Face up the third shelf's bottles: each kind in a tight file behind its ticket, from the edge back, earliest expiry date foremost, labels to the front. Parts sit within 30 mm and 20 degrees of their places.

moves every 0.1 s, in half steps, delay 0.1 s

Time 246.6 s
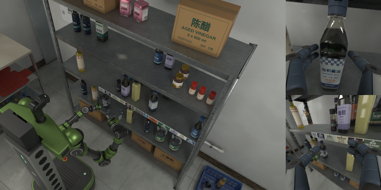C547 R469860536504509600600500496072t500454645i512544646m488544646e450932467 L438921622552500585585500448076t500547645i512454646m488454646e332941527

L475498461
L464496445
L453496428
L445490419
L442470426500506500500
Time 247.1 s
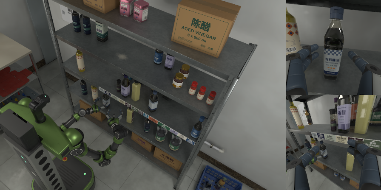C547 R469860536504509600600500496072t500454645i512544646m488544646e450932467 L432921612552500585585501448076t500547645i512454646m488454646e325943521

L440446444500510500500t500504500i500496500m500496500
L442414473500518500500
L446392497500522500500
L448376515501526497500
L449370521501526497500
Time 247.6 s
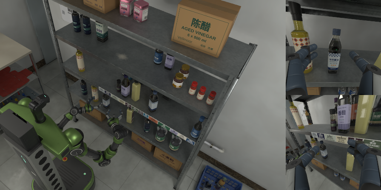C547 R469860536504509600600500496072t500454645i512544646m488544646e450932467 L420906604561501579579500439083t500550645i512451647m488451646e317944514

L450368523502528499500
L449366521500528500500
L449366521500526500500
L449368521500526500500
L450368523500526500500
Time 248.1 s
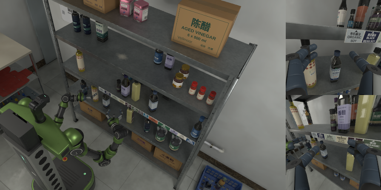C547 R469860536504509600600500496072t500454645i512544646m488544646e450932467 L410878608576500565565500424083t500551645i512450646m488451646e326941531

L450368523500528500500
L450368523500526500500
L452370522500526500500
L465382523502524499500
L481400526502520499500
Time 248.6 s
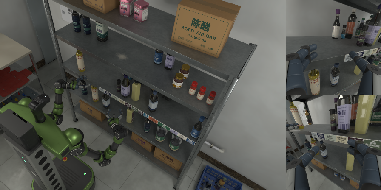C547 R469860536504509600600500496072t500454645i512544646m488544646e450932467 L400851613587500549549500413083t500551645i512450646m488451646e331929560

L513432527500514500500
L541460530500508500500
L564484532
L572494534
L577498534
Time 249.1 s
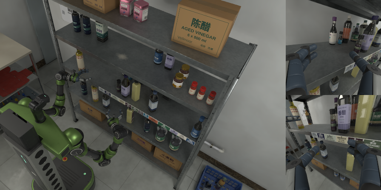C547 R469860536504509600600500496072t500454645i512544646m488544646e450932467 L406839619591500541541500409083t500551645i512450646m488451646e335916575

L577498534
L577498534
L577500534
L577500534
L577500534
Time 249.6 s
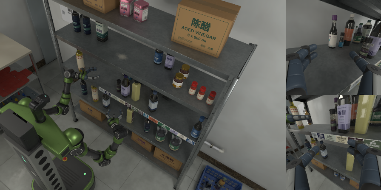C547 R469860536504509600600500496072t500454645i512544646m488544646e450932467 L423839627591500541541500409083t500551645i512450646m488451646e344911576

L577498534
L575498535
L577498534
L575498535
L577498534
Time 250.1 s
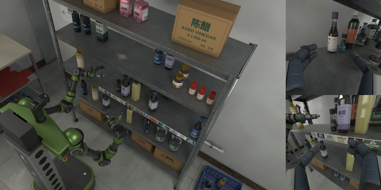C547 R469860536504509600600500496072t500454645i512544646m488544646e450932467 L442839635591500541541500409083t500551645i512450646m488451646e354903578

L575498535
L574498533
L567498530
L553498523
L534498516
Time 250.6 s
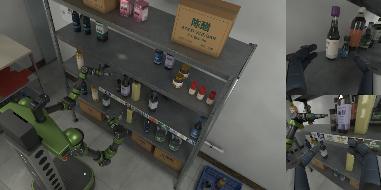C547 R469860536504509600600500496072t500454645i512544646m488544646e450932467 L456839642591500541541500409083t500551645i512450646m488451646e360895580

L518498510
hold
hold
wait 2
L506500501
L516500506
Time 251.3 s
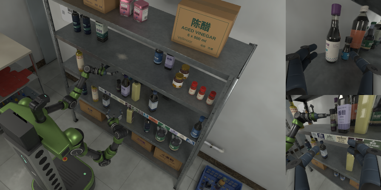C547 R469860536504509600600500496072t500454645i512544646m488544646e450932467 L460839644591500542542500409083t500551645i512450646m488451646e362892580

L533498514
L546498520
L554498524
L557500525500498500500
L553498523
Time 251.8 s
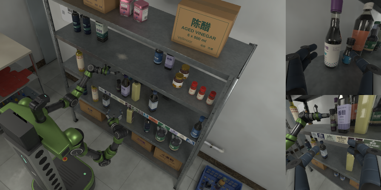C547 R469860536504509600600500496072t500454645i512544646m488544646e450932467 L469840647591500542542500409083t500551645i512450646m488451646e366886581

L547498522
L541498519
L540498517
L536498515
L533498514
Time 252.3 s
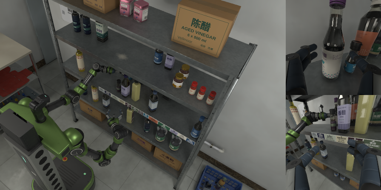C547 R469860536504509600600500496072t500454645i512544646m488544646e450932467 L479840652591500542542500409083t500551645i512450646m488451646e371874582

L524498511
L515498509
L507496503
hold
hold
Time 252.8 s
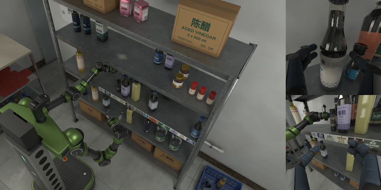C547 R469860536504509600600500496072t500454645i512544646m488544646e450932467 L484840654591500542542500409083t500551645i512450646m488451646e373865583

L496498498t500495500i500504500m500505500
Lt500494500i500505500m500506500
Li500505500
Lt500494500i500505500m500505500
Lt500494500i500505500m500505500
Lt500494500i500505500m500505500
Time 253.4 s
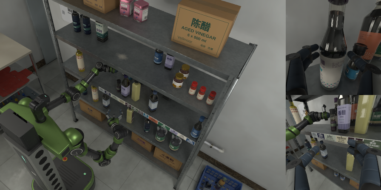C547 R469860536504509600600500496072t500454645i512544646m488544646e450932467 L484840654591500542542500409072t500545645i512455646m488456646e373865583

Lt500495500i500505500m500505500
Lt500495500i500505500m500505500
Lt500495500i500505500m500500501
Lt500493500i500505500m500505500
Lt500478495i500517497m500518497
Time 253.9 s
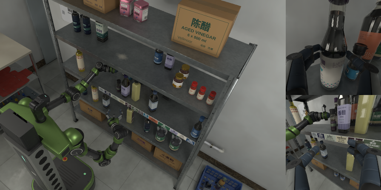C547 R469860536504509600600500496072t500454645i512544646m488544646e450932467 L484840654591500542542500409061t500538645i512461647m488460647e373865583

Lt500465487i500529493m500530492
Lt500461484i500533491m500533491
L496494498t500461484i500534490m500535490
L497488499i500535490
L497478499
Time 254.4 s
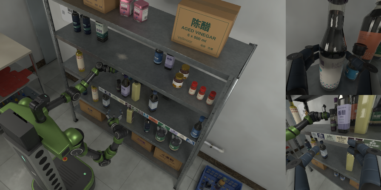C547 R469860536504509600600500496072t500454645i512544646m488544646e450932467 L484840654591500542542500409055t500534644i512462646m488462646e373865583

L496470498
L495466496
L494472494
L495478496
hold
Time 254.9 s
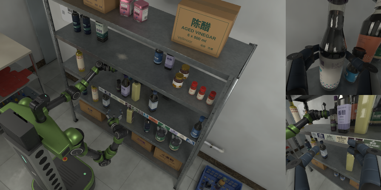C547 R469860536504509600600500496072t500454645i512544646m488544646e450932467 L484836655591500542542500409055t500534644i512462646m488462646e373862583

hold
hold
hold
hold
hold
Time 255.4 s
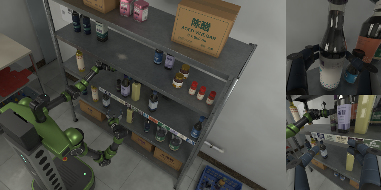C547 R469860536504509600600500496072t500454645i512544646m488544646e450932467 L484835655591500542542500409055t500534644i512462646m488462646e374861583

L492494495
hold
hold
L495492496
hold
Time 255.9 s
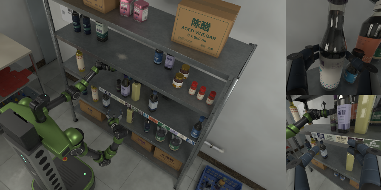C547 R469860536504509600600500496072t500454645i512544646m488544646e450932467 L484835654591500542542500409055t500534644i512462646m488462646e373862583

hold
L488494493
L478494488
L459496481
L442496473
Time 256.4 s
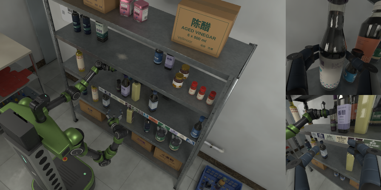C547 R469860536504509600600500496072t500454645i512544646m488544646e450932467 L483834654591500542542500409055t500534644i512462646m488462646e373864583

L425494465
L411494458
L397494452
L387496447
L380496444
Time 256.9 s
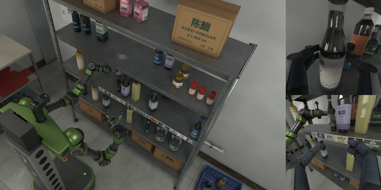C547 R469860536504509600600500496072t500454645i512544646m488544646e450932467 L468834647590500543543500410055t500534644i512462646m488462646e367883582

L379496443
L377494444502502499500
L377496444
L377496444
L377496444
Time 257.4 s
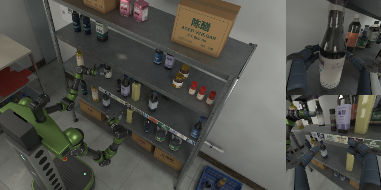C547 R469860536504509600600500496072t500454645i512544646m488544646e450932467 L440834634591500542542500409055t500534644i512462646m488462646e353902579

L377496444
L378496441
L379496443
L379496443
L385496444
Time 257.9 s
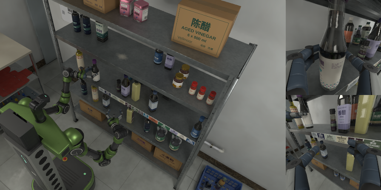C547 R469860536504509600600500496072t500454645i512544646m488544646e450932467 L414834622591500542542500409055t500534644i512462646m488462646e340912578

L394496447
L418496455
L443496468
L471496481
L486496490
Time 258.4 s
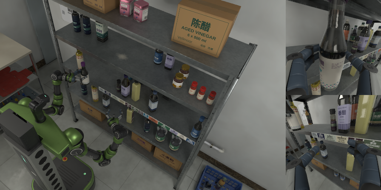C547 R469859536504509600600500496072t500454645i512544646m488544646e450932467 L396834612591500542542500409055t500534644i512462646m488462646e330915577

hold
hold
hold
hold
hold
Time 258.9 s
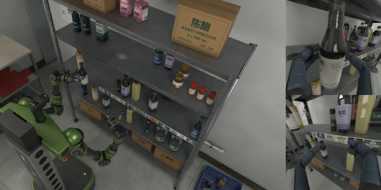C547 R469860536504509600600500496072t500454645i512544646m488544646e450932467 L395834612591500542542500409055t500534644i512462646m488462646e330916577

L502496499
hold
L502496499
hold
hold
